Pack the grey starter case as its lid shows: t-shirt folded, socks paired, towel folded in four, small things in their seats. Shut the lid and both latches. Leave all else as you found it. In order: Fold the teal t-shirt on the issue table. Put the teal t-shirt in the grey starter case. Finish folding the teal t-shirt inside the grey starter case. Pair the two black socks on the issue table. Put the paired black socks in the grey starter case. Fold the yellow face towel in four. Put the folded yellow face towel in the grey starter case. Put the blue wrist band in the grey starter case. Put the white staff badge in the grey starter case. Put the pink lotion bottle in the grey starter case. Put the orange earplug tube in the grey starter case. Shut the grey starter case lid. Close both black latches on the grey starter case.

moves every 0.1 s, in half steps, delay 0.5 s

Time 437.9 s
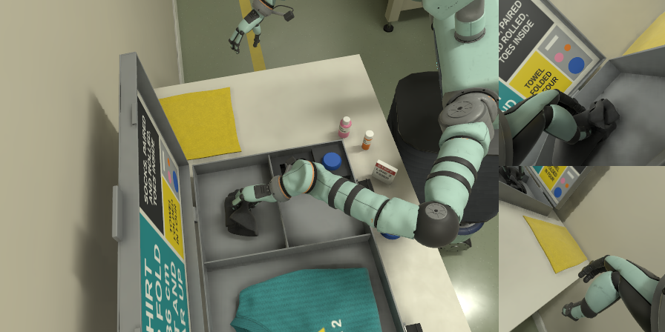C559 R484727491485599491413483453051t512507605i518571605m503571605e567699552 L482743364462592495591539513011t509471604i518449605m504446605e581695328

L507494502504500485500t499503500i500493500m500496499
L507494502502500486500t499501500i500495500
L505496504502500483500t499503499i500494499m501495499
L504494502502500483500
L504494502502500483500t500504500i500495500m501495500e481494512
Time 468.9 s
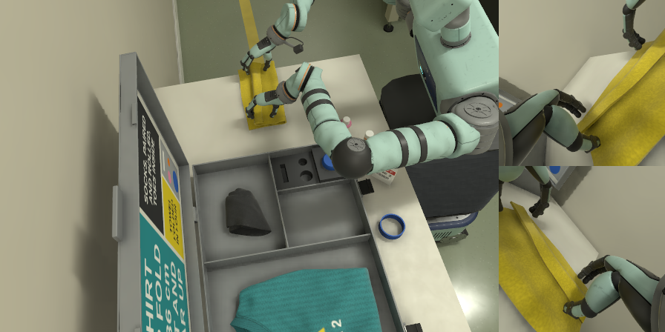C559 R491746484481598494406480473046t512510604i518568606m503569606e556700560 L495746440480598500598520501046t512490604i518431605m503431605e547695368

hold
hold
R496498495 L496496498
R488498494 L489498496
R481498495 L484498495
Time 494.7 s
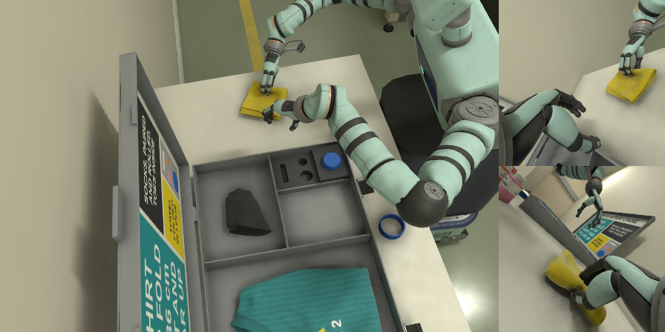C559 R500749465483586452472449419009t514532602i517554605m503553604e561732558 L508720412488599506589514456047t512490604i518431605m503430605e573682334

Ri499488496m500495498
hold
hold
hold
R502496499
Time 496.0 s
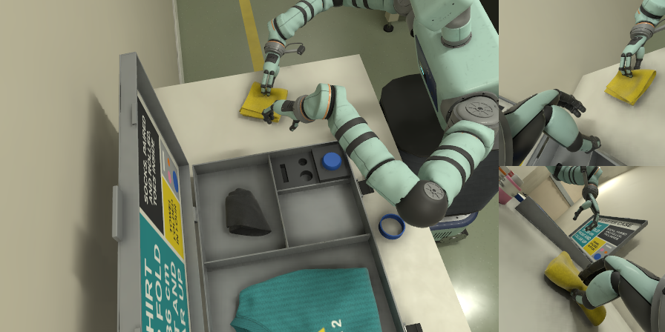C559 R499749464481583447472444422009t514532603i518553605m504553604e562734558 L508720412488599506589514456047t512490604i518431605m503430605e573682334

Le476572508
Le475576514
L503498500498500501500e476580521
Le476582528
Le475582534
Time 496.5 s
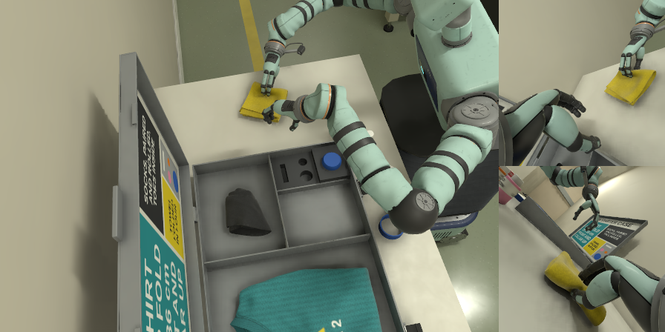C559 R499749464481583447472444422009t514532603i518553605m504553604e562734558 L508720412488599506589514456047t512490604i518431605m503430605e570689334

R502490499502500499500 L504498489500502500500e489560521
R498476494506500498500 L506494475500504500500e508526497
R499464488509500498500 L514488459498506501500e523506477
R500454487510500497500t501513495m500495498 L518486444498510501500e536504468
R499452488512500496500 L518486438500512500500e539504465
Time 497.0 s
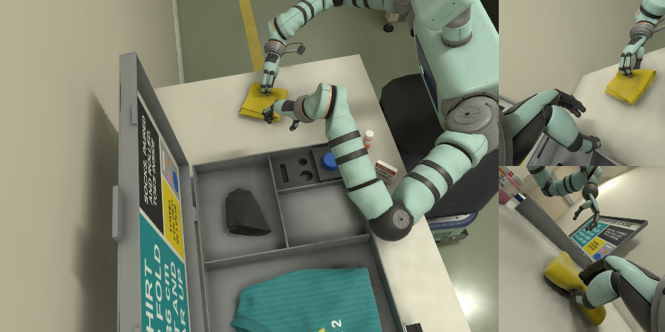C559 R499749464481583447472444422009t514532603i518553605m504553604e562734558 L508719411487599506588514456047t512490604i518431605m503430605e565710338

R499454488509500496500 L517488437500512500500e540504467
R497460490508502497500 L517490437500512500500e538506471
R497460490509504498500t502513495 L517486437500512500500e539504475
R498462491508506497500i499489496m500495498 L517488437499514498500e536504478
R498462491508506497500 L517488437499514498500e533502480
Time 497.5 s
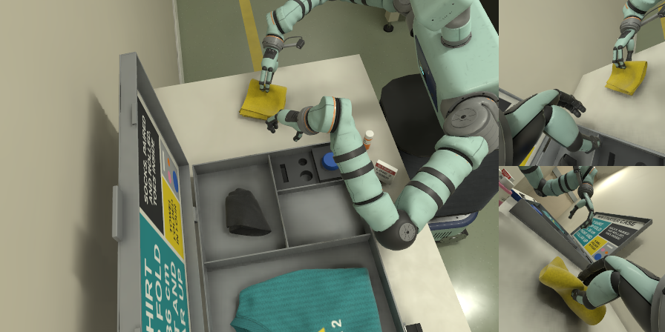C559 R499743463483586453471450419007t513532603i518552605m504552604e558727557 L510718403487599507586514451047t512490604i518431605m503430605e569717335

R498466491508508497500 L516490438500514500500e530504483
R500464493506508498500m500495499 L514490436500516500500e528504487
R500466493506510498500 L516492435497516500500e524502489
R502464493508510497500 L517490437497516500500e521500491
R504464492508512497500m500495498 L517492437499518498500
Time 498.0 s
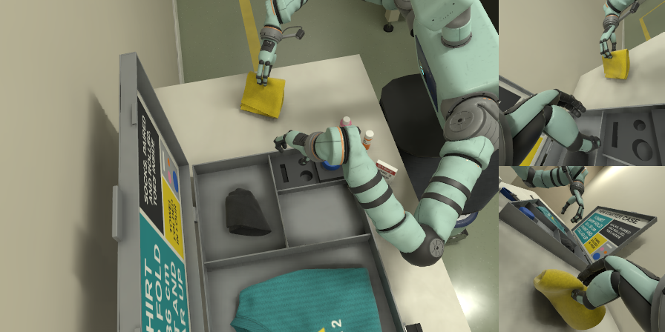C559 R498731460485591461467459415007t512532603i518551605m504552604e553717555 L515715383489599509578514440047t512490604i518431605m503430605e581718326

R504462492508516497500 L517492437499518498500
R504464492508520494500t503514495 L514494436500518500500
R506462491508524494500 L514494436498518501500
R507462490508528494500m500495498 L516494438497520500500
R507462492509530496500i499489496 L515494441499520498500e496486498
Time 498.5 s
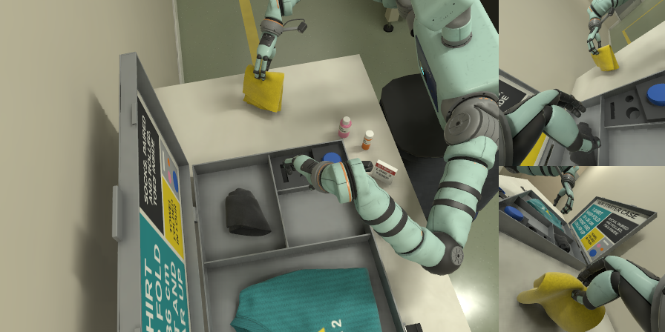C559 R497723458485594468459465416007t512532603i518551605m504552605e549708552 L518714367490599510569515429047t512490604i518431605m503430605e589719321

R505468494509526496500 L511496452499516498500
R505476496505520496500m500494498 L507498467497512500500
R503482500502512499500 L507496482
hold
Rt504515494 L504496502500500500500
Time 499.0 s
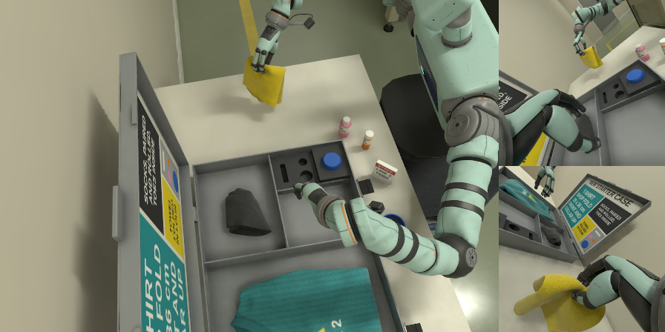C559 R498713455485597480438475425007t511531603i518551605m504551604e547696548 L522712347492599512553515417047t512490604i518431605m503430605e594716319

hold
hold
L501496502
R504498502
L502496503
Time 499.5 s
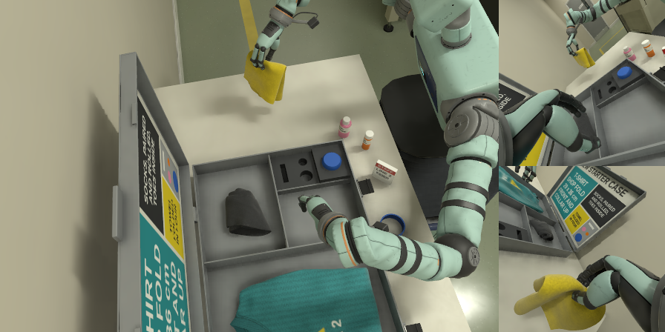C559 R498709454484598486429479433007t510531603i517550604m504551604e545690544 L524712340493599512547514413047t512490604i518431605m503430605e594714318

hold
hold
hold
R502496503
hold
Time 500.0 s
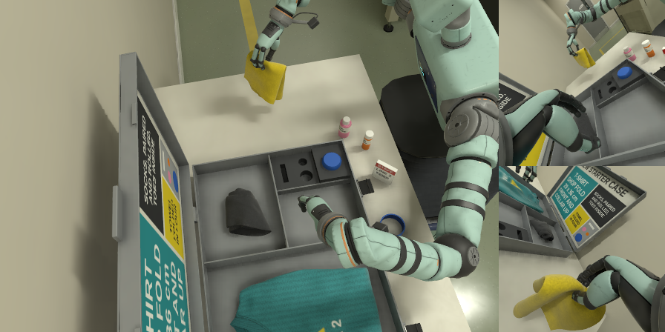C559 R498709454484598485429479433007t510531603i517550604m504551604e545690544 L524712340493599513547514413047t512490604i518431605m503430605e594714319

hold
hold
hold
hold
hold
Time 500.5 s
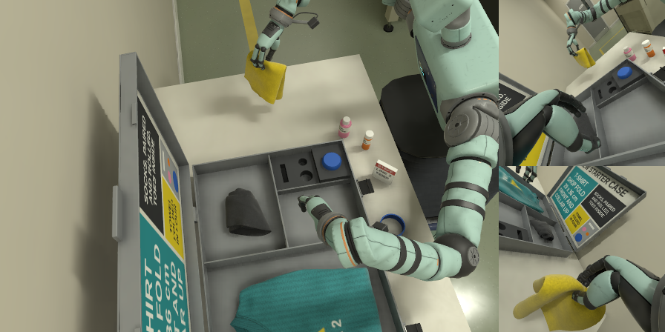C559 R498709454484598485429479433007t510531603i517550604m504551604e545690544 L524712340493599513547514413047t512490604i518431605m503430605e594714319

hold
hold
hold
hold
hold
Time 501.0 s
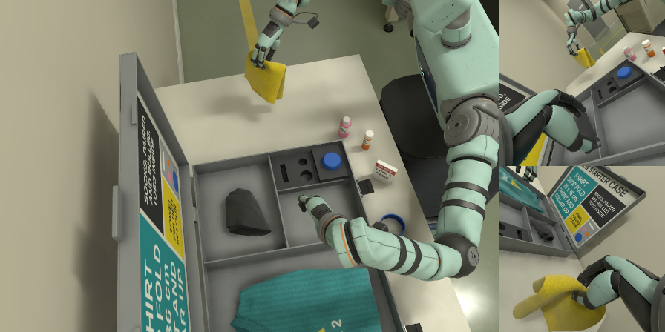C559 R498709454484598485429479433007t510531603i517550604m504551604e545690544 L524712340493599513547514413047t512490604i518431605m503430605e594714319

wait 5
B500501500
B499509499
B497524496
R505496494502500499500 B496538493
B496547491
B495548491
B495542492
